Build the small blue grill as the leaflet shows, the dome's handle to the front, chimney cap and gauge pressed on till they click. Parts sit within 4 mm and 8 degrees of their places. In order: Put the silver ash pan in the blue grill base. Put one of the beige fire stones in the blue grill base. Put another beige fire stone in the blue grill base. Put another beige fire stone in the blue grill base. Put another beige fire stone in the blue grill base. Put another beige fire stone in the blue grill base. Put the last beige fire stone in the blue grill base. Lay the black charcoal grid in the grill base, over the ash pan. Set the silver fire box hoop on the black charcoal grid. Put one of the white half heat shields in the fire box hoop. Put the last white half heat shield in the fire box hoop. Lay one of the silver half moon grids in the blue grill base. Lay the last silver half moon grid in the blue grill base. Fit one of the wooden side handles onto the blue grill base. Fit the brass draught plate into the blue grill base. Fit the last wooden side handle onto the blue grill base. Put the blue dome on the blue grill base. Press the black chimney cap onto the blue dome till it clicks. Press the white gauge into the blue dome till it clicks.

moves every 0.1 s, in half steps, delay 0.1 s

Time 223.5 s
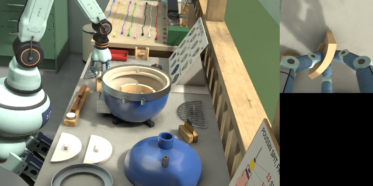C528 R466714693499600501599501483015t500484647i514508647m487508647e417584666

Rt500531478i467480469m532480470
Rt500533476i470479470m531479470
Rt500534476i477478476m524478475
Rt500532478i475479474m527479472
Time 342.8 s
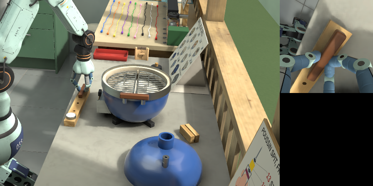C528 R449718666500600500600500492010t500482645i506509641m495509642e411590621

R527428503502520502500
R547416503500534502500
R564408504500546502500
R570402505502552502500
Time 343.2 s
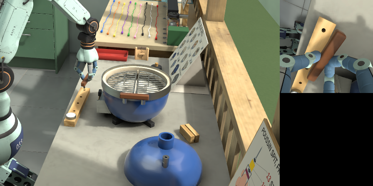C528 R455702667500600501597500477010t500482645i506509641m495509642e406587616

R576396506502556500500
R576400506500556500500
R581404507500560502500
R579414507502558502500
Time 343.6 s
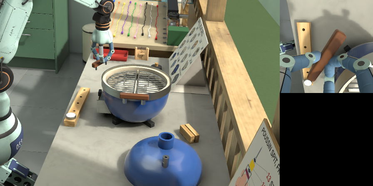C528 R472680668500600503580501440010t500482645i506509641m495509642e407587615

R576422506502554502500
R574446506502554502500
R578468505502556502500
R579496507500556502500
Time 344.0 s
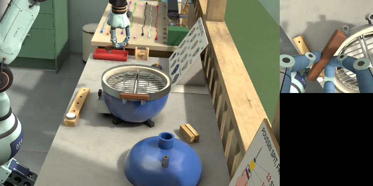C528 R488663669500600505548504412010t500482645i506509641m495509642e415592619

R574518506500554502500
R569544507502548502500
R560562505502542502500
R535558503502526500500
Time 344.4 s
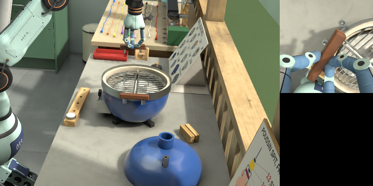C528 R505667670500600506509506401010t500482645i506509641m495509642e428602625

R515546501502512500500
R504524499
hold
hold
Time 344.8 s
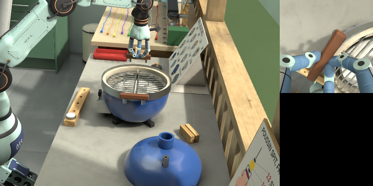C528 R510676671500600507496507400010t500482645i506509641m495509642e432606626

R498500500
R498502500498500498500
R500504500496502501500
R502508500494502503500
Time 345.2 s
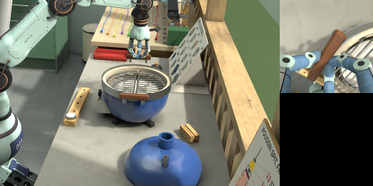C528 R510677671501600506496506400010t500482645i506509641m495509642e432606626

R504512497493502503500
R502510498492502501500
R500510498
R500512500
